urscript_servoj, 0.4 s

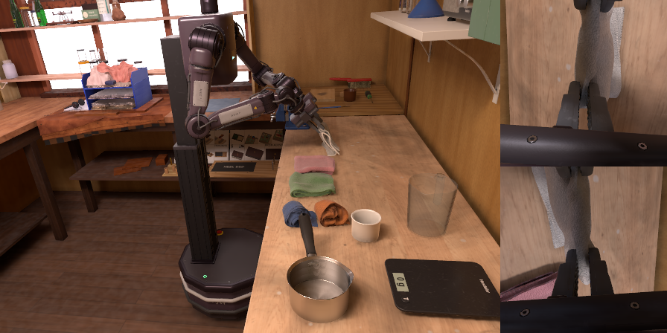R joints -14 10 -18 122 3 -63 -75, 488 -120 1000, 66 14 -74, 75 0 67, 11. L joints 31 26 -69 109 -5 -73 -14, 488 -28 1001, 66 -15 -74, -75 0 -66, 8. Torso joints 874. Base. Camera 406 -1594 1514, -13 90 -42, 99 11 -7
servoj([-0.2490, 0.1744, -0.3095, 2.1217, 0.0547, -1.0948, -1.3048]) # right
rq_move(230) # right
servoj([0.5360, 0.4524, -1.1978, 1.9092, -0.0902, -1.2738, -0.2447]) # left
rq_move(237) # left
set_torso([0.874])
set_base([0.000, 0.000, 0.0000])

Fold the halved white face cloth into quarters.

servoj([-0.3366, 0.2453, -0.3669, 2.1443, 0.1580, -0.9880, -1.3284]) # right
rq_move(241) # right
servoj([0.6518, 0.5049, -1.4366, 1.9313, 0.0703, -1.2687, -0.1877]) # left
rq_move(243) # left
set_base([0.000, 0.000, 0.0002])
